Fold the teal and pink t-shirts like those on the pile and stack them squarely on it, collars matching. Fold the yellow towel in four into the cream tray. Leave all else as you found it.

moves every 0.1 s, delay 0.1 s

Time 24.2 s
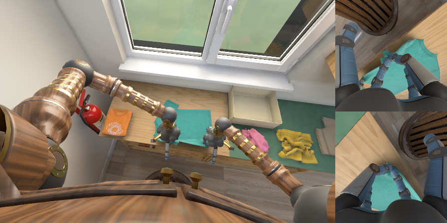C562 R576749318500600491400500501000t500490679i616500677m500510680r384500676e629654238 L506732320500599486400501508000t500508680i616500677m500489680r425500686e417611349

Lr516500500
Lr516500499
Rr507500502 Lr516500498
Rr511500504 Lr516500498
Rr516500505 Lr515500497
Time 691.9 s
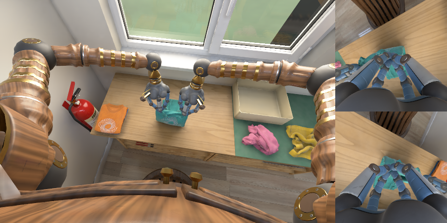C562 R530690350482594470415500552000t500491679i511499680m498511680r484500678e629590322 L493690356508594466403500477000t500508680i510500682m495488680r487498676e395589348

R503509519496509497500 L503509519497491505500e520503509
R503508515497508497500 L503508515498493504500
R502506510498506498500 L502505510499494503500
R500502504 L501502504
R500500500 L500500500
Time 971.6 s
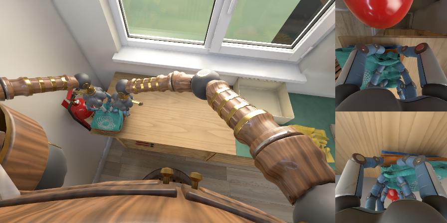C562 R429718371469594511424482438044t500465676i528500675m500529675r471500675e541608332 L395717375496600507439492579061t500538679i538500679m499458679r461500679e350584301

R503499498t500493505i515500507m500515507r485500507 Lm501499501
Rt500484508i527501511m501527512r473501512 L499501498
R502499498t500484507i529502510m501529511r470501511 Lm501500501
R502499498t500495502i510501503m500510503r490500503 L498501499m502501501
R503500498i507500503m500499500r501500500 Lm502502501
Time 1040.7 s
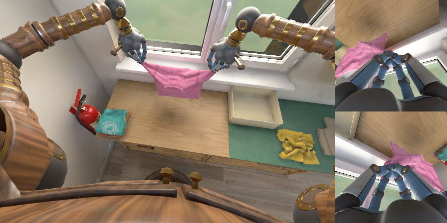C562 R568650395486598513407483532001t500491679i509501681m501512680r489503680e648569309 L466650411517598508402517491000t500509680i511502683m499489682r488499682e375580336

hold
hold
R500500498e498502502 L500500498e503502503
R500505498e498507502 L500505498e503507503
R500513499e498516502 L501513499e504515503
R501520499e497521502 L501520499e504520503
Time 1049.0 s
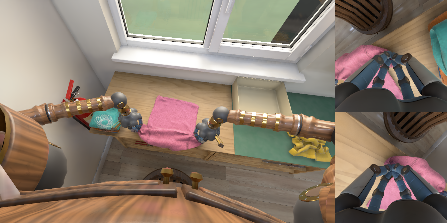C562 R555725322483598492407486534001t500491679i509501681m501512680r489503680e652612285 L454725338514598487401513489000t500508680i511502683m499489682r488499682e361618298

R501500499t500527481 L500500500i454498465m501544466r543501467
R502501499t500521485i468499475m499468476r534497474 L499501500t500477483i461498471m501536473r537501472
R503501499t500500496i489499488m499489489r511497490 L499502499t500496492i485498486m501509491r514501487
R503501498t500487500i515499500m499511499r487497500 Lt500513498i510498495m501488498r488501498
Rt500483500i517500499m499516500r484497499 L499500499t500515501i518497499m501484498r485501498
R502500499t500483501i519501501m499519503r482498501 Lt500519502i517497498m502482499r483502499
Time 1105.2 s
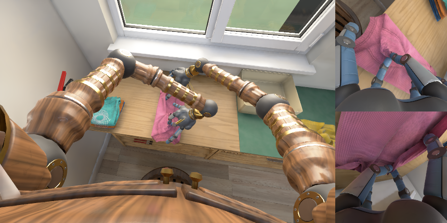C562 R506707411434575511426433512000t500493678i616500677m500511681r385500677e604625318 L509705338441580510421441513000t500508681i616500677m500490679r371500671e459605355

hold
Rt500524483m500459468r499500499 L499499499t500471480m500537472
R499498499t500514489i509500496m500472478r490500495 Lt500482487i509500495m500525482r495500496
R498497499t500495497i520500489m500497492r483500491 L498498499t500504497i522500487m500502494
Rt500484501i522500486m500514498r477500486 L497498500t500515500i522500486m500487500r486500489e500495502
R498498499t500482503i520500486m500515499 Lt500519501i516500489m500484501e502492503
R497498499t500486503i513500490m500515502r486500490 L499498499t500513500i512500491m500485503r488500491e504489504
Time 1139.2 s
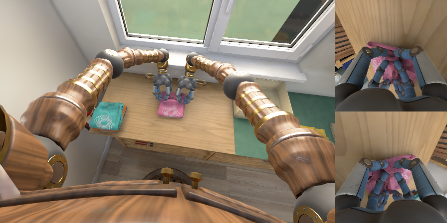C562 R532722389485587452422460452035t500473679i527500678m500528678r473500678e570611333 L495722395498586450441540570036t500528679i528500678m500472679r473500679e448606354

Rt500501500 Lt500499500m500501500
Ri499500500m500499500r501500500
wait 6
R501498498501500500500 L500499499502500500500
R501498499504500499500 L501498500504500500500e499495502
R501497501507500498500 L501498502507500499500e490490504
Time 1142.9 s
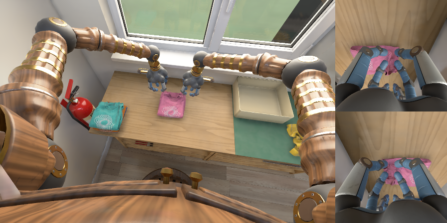C562 R540708399490599502419493442034t500473679i527500679m500527679r473500679e613592330 L491708407510599498442507581035t500527679i527500679m500473679r473500679e414578357

hold
hold
R501499498 L502499496501500500500t500497500i497500500m500502500r503500500
R503499498 L504499493t500494500i495500500m500505500r506500500
R505499498500500501500 L507499491i495500500m500505500
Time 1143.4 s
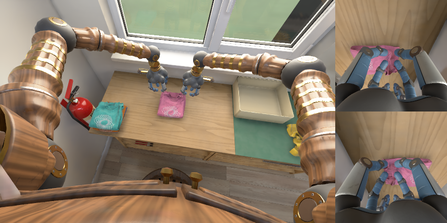C562 R541708399490599502419493442034t500473679i527500679m500527679r473500679e613592330 L492708406510600499442507581030t500524679i525500679m500475679r475500679e414578357

R506499498 L509499490500500501500t500499499i498500499m500502499r502500499
R507499497 L510499489t500494497i491500496m500509496r509500496
R508499497 L511499488500500501500t500499500i498500500m500502500r501500500
R508499498 L511499487t500497499i495500498m500505498r506500498
R507499498e501500499 L511499487t500492496i488500494m500511494r512500494e511499503
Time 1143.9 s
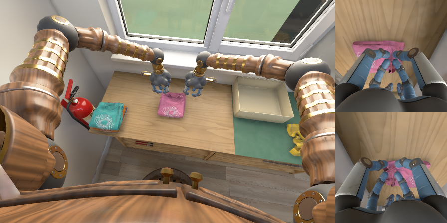C562 R544708399489599502419492442034t500473679i527500679m500527679r473500679e616592328 L497708400508600499442506581019t500519678i518500678m500481677r482500678e416577358

R506499497500500501500e502499499 L511500487500500501500t500501501i502500501m500498501r498500501
R507499498 L511500488
R507499498 L510500488500500501500m500493504r492500504
R506499498 L510500488
R506499497 L511500487501500501500
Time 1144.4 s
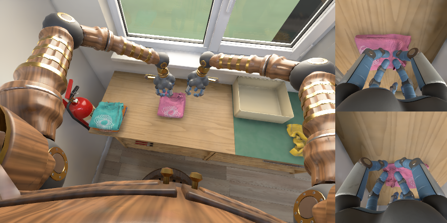C562 R548708398488599502419491442034t500473679i527500679m500527679r473500679e619591327 L503709394507600499442505581021t500520679i520500678m500480678r480500679e421576360

R506500497501500501500 L512501487501500502500
R507500497 L512502487
R507500497 L513504486500500501500
R505499497 L512505486500500502500e516505502
R505499498 L512506487e517505502
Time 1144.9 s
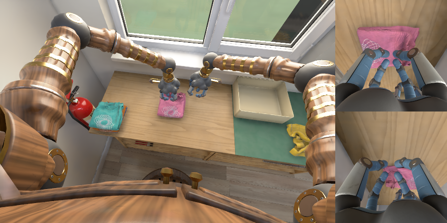C562 R551708397487599502419491442034t500473679i527500679m500527679r473500679e622592325 L509711387504600499442503581021t500520679i520500678m500480678r480500679e428577361

R505500498500500501500 L510506490500500501500e517506502
R505500497 L508507492500500502500e515508501
R504500497 L506509494e513511500
R503499498 L504511496501500501500e510514499
R501500498 L502513498501500501500e505520497
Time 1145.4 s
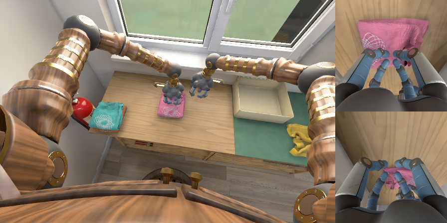C562 R553709396486599502419490442034t500473679i527500679m500527679r473500679e624592323 L513716384501600500442501581021t500520679i520500678m500480678r480500679e434580362

R500500498 L501513500500500501500e501526495
L501510504500500501500e503521496
R500499499 L501506509
L502503514
L503502516
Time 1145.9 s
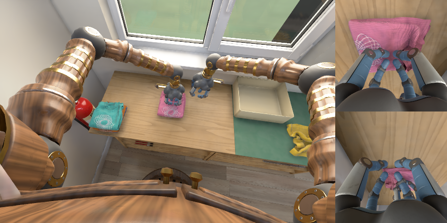C562 R554709396486599502419490442034t500473679i527500679m500527679r473500679e625592323 L515721388499600500442500581021t500520679i520500678m500480678r480500679e435588360

L503502515
L502502514
L502501514
L502501514e512505499
L502501514
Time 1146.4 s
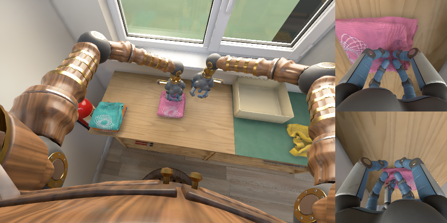C562 R554709396486599502419490442034t500473679i527500679m500527679r473500679e625592323 L516723397500600499442500581021t500520679i520500678m500480678r480500679e440591360

L502501514
L502501514
L502500514
L501500513
L501500511
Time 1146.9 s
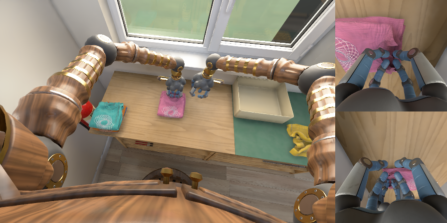C562 R554709396486599502419490442034t500473679i527500679m500527679r473500679e625592323 L517723404500600499442500581021t500520679i520500678m500480678r480500679e443593359

L501500508
L501499506
L500499503
hold
hold
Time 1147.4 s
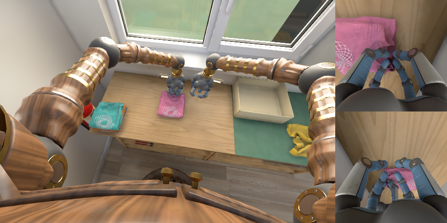C562 R554709396486599502419490442034t500473679i527500679m500527679r473500679e625592323 L518724408500600500442500581021t500520679i520500678m500480678r480500679e446595358

hold
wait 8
R499499499t500494500i505500500m500506500r494500500 L500496502t500506500i506500500m500494500r494500500
R498499499t500489500i511500500m500511500r488500500 L500493504t500511500i512500500m500489500r488500500e506498500
R497499499t500489500i512500500m500512500r488500500 L500490505t500515500i516500500m500484500r484500500e506496501
R497500499t500493500 L499488504t500514500i515500501m500486501r486500500
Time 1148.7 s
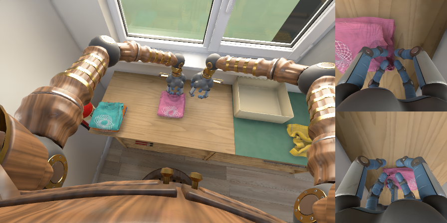C562 R553709396486599502419490442053t500463679i536500679m500536679r464500679e624592323 L518721410500600500442500581042t500531679i530500678m500470678r470500679e446593359

R496501499 L495485500500500499500
R494501499 L491482498500500498500
R493501499 L487484498500500497500t500501500m500498500
R492501498 L485489497499500497500r499500500
R490501499 L484493497499500497500e484498499
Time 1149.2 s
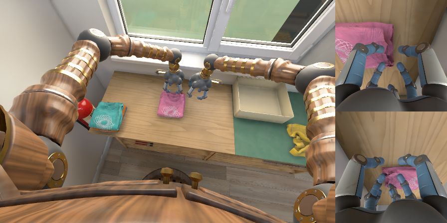C562 R551710396486599502419490442060t500460679i540500679m500540679r461500679e623593324 L514714410503600500442502581060t500540679i540500679m500461679r461500679e439589360

R489502500 L483496496499500497500
R487502500500500501500 L482498495500500497500
R483502500 L481498495500500497500
R483501501e485503507 L480498494499500497500
R483502501e485504506 L481498494499500497500
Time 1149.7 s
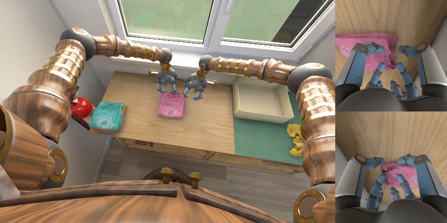C562 R543712397485599502420489442060t500460679i540500679m500540679r460500679e617595327 L504713408509600499442506581060t500540679i540500679m500460679r460500679e423587358

R484503501501500501500e486505506 L483499493499500497500
R486505500 L485501493499500497500
R488506500 L488505492e489505495
R490508499 L491508493500500498500e495506497
R493507499 L494508494500500498500e497509497
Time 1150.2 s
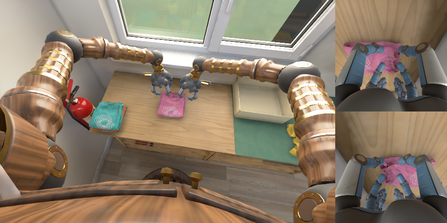C562 R536715398484599503420489442060t500460679i540500679m500540679r460500679e613596329 L497714405513599498442509581060t500540679i540500679m500460679r460500679e415588356

R494506498 L496506494
R497503499 L498503496
hold
hold
hold
R500501497 L501501498
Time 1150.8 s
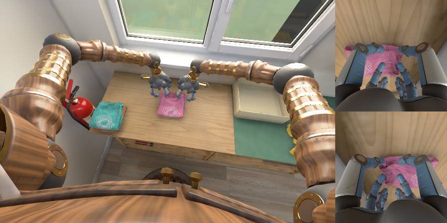C562 R534717398484599503420489442060t500460679i540500679m500540679r460500679e610598329 L495717404515599498442510581060t500540679i540500679m500460679r460500679e413589355

R499504496 L501503496
R498507496 L500507495
R498509495 L500510495
R499511495 L500511495
R500512497 L500511496
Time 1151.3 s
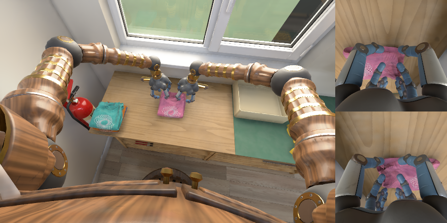C562 R533721396484599503420489442060t500460679i540500679m500540679r460500679e609600329 L495721402515599498442511581060t500540679i540500679m500460679r460500679e413592354

R500511498 L500511498
R500511498 L500511498e508510499
R500509498 L500509498e508508500
R500505499 L500506499e507507500
R500501499
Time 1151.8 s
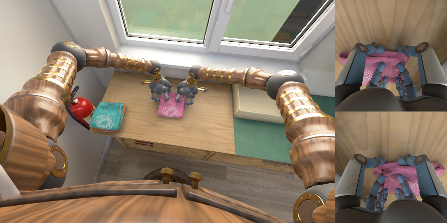C562 R533727396484599503420489441060t500460679i540500679m500540679r461500679e606605328 L495727402515599498442511581060t500540679i540500679m500460679r460500679e415596353

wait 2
R501500499
Rt500503500i497500500m500498500r502500500 Lt500497500i497500500m500503500r502500500
R500499499t500505500i495500500m500495500r504500500 L501499499t500495500i494500500m500505500r504500500
R499499499t500505500i495500500r504500500 L502499499t500495500m500505500r504500500
R498500499t500505500i495500500m500495500r505500500 L502500499t500495500i494500500m500505500r504500500
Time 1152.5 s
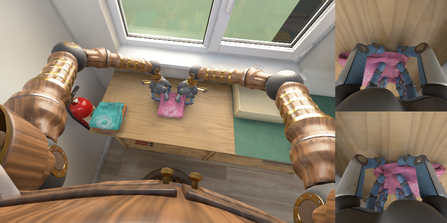C562 R533727396484599503420489442053t500464679i537500679m500537679r463500679e606605328 L495727402515599498442511581054t500536679i536500679m500463679r463500679e416596354

Rt500505500i495500500m500495500r505500500 L502500498t500495500i494500500m500506500r505500500
R499500499t500505500i495500500m500495500r505500500 Lt500495500i494500500m500506500
R499500499t500505500i494500500m500494500r505500500 L502499499t500495500i494500499m500506499r505500500
R499500499t500505500i494500500m500494500r505500500 L502500499t500495500i494500499m500507499r505500500
R499500499t500505500i494500500m499493499r505500500 L502500499t500495500i494500500r505500500
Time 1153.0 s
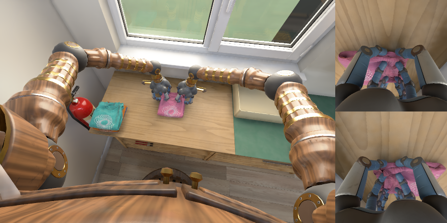C562 R532728396484599503420489441040t500472679i529500679m501532680r469500679e606606328 L496727402515599498442511581039t500528679i528500679m500470679r469500679e416597354

R499500499t500505500i494500500m499493499r506501500 L502500499t500495500m500506500r505500500
R499501499t500505500i494500499m499493499r506501499 Lt500495500i495500500m499506500r506500500
R499501499t500505500i494500499m499494499r507501499 L501500498t500495500i494500500m499506500r506500500
R499501499t500505499i494500499m499493499r507501499 L502500499t500495500i494500499m499507499r507500499
R499501499t500506500i495500500m499499499 L502501499500500500500t500495500i493500499m499508499r507499499
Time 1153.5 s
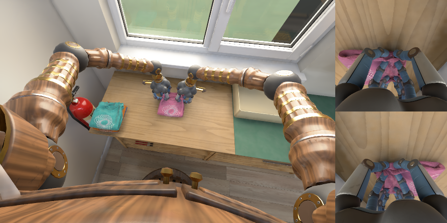C562 R531728396484599503420489442028t500479679i522500679m501526680r474499680e605606329 L497727401515599498442511581027t500521679i522500680m501475680r474501680e417597354

R498501499t500505500i494500500r507501499 Lt500494500i493500499m499508499r508499499
Rt500505500i494500499r507501499 L502501499t500494500i493499499m499502499r507499499
R498502499t500506500i493500499r508501499 L502502499t500493499i492499498r508499498
Rt500506499i493500499r503501498 L502502498t500493499i492499499r509499498
R498501499t500507499i493500499 L502502498t500493499i493499499r503500499
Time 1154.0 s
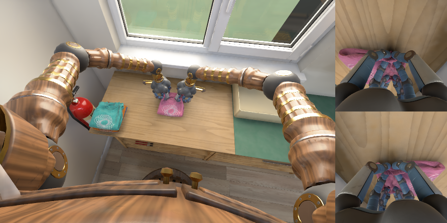C562 R530728397484599503420489442022t500485680i517500680m501526679r479500681e604606329 L498727402515599497442511581017t500514680i516501680m502478680r480500680e417597354

R498502499t500503499i492500499r502500498 L503502498t500497498i496500498m498504498r505500498
R498502498i492500499 Lt500487492i481500489m498519491r520500490
R498501498t500509495i489500493m499491496r511499495 L503502498t500477485i468500478m499532481r533500479
R498502499t500519489i476500483m500477488r525500486 L502502498t500471481i460500470m499540473r541500471
Rt500527482i465499472m500466479r536500476 Lt500472481r539501471
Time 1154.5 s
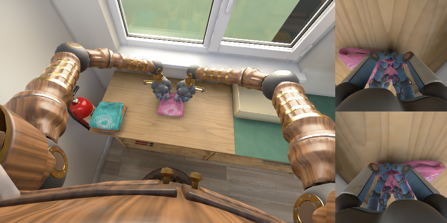C562 R530728397484599503420489442018t500488680i512501681m500526679r479500680e604606329 L498727402515599497442511581011t500511679i513499680m501480679r483499680e418597354

Rt500526482i464499471m500467478r537499474 Li461501470
Ri465499472 L501502498
hold
hold
R500498498e496497503 L501498497
R500493497e499495503 L501494497501500500500
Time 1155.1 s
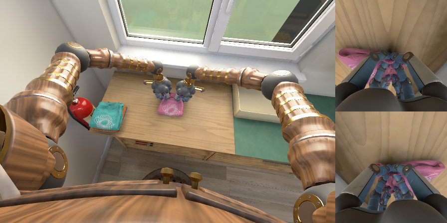C562 R529728397484599503420489442009t500492678i509501678m499520676r482503678e603606329 L499727402515599497442511581010t500510679i513499680m501481679r484498680e418597354

R500488496501500499500 L501489496
R500483495502500500500 L500484495501500500500m499537474e496489502
R500481494502500500500 L499481494502500500500e494486502
R500482494 L499481493502500500500e493488501
R499482493501500500500 L500482493502500499500e494489501
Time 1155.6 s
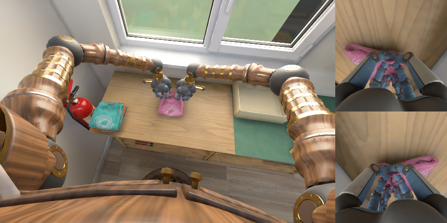C562 R529719395485599506419491441008t500492678i509501678m499520676r482503678e608599330 L498719399515599501442508581009t500510679i512499680m500482679r484498679e413589355

R499483492502500500500 L499483493
R500487493 L499486493501500500500
R500492494501501500500 L500491494
R500495497 L500495497
hold
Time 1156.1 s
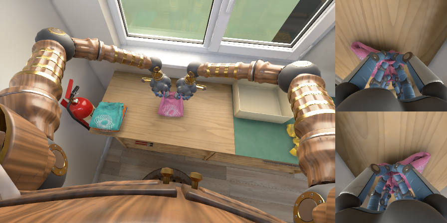C562 R529713392485599508419493442008t500492678i509501678m499520676r482503678e613596329 L498713397516599503442507581009t500510679i512499680m500482679r484498679e410585355

hold
hold
hold
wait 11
R500492496 L500493496
R499485493 L499485492
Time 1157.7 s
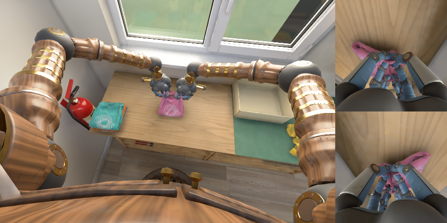C562 R529713392485599508419492442008t500492678i509501678m499520676r482503678e612596329 L498713397516599502443507582009t500510679i512499680m500482679r484498679e410585355

R499478490e505487502 L499478490
R498474486e507483502 L498474487
R497471485 L497471485e491480500
R496470484 L497469484e490478499
R494468484499499500500 L495469484e490479498
